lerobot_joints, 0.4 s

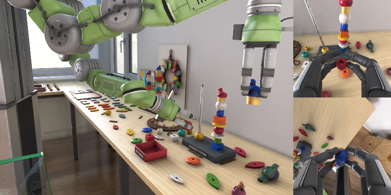R joints 26 43 52 17 121 147 -144, 602 -450 1109, 0 0 -100, -51 -86 0, 17, tips 19 -15 144, 18 18 145, -18 12 144, -18 -17 145. L joints -53 2 49 36 96 83 -32, 570 -114 926, 83 24 -50, 27 -96 0, 6, tips 18 13 143, 18 -9 143, -18 -20 146, -18 19 146. Torso joints 763. Base. Camera 325 -881 1191, 10 97 -22, 99 -11 1
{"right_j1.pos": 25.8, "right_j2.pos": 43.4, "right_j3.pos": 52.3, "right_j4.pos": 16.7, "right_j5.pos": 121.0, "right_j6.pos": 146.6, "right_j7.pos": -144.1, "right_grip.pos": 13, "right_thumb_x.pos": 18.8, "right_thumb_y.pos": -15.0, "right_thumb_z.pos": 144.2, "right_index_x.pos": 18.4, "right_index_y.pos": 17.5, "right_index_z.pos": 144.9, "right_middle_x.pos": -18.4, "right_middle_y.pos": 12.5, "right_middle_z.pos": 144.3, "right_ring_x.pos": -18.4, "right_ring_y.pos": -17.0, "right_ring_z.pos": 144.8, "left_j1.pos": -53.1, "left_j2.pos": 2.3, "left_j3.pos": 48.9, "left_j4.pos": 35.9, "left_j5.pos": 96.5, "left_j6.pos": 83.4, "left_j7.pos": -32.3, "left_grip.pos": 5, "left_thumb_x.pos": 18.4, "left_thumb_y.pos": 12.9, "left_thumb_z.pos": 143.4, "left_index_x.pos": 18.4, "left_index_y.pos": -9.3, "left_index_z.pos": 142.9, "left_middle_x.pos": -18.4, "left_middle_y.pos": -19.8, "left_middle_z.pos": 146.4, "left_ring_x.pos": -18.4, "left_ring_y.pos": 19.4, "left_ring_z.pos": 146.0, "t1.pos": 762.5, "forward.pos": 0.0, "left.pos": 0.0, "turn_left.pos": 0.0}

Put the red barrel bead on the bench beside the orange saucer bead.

{"right_j1.pos": 25.8, "right_j2.pos": 43.5, "right_j3.pos": 52.3, "right_j4.pos": 16.7, "right_j5.pos": 121.0, "right_j6.pos": 146.7, "right_j7.pos": -144.2, "right_grip.pos": 1, "right_thumb_x.pos": 18.7, "right_thumb_y.pos": -9.0, "right_thumb_z.pos": 141.6, "right_index_x.pos": 18.4, "right_index_y.pos": -1.1, "right_index_z.pos": 136.3, "right_middle_x.pos": -18.4, "right_middle_y.pos": 7.7, "right_middle_z.pos": 142.9, "right_ring_x.pos": -18.4, "right_ring_y.pos": -3.7, "right_ring_z.pos": 139.5, "left_j1.pos": -57.7, "left_j2.pos": 12.5, "left_j3.pos": 31.8, "left_j4.pos": 28.7, "left_j5.pos": 94.5, "left_j6.pos": 74.6, "left_j7.pos": -15.4, "left_grip.pos": 4, "left_thumb_x.pos": 18.4, "left_thumb_y.pos": 12.7, "left_thumb_z.pos": 143.4, "left_index_x.pos": 18.4, "left_index_y.pos": -8.4, "left_index_z.pos": 142.1, "left_middle_x.pos": -18.4, "left_middle_y.pos": -7.1, "left_middle_z.pos": 141.8, "left_ring_x.pos": -18.4, "left_ring_y.pos": 7.3, "left_ring_z.pos": 141.6, "t1.pos": 762.6, "forward.pos": 0.1, "left.pos": 0.1, "turn_left.pos": 0.0}
